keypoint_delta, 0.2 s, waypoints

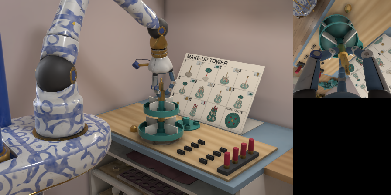R 56 426 1394, 7 99 16, 53 -17 83, 21, tips 0 -18 146, 17 9 146, -15 8 146. Camera 626, 0 31 95, 100 0 0

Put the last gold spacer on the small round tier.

R499500500497502494504500505t500496500i502501500m497501500
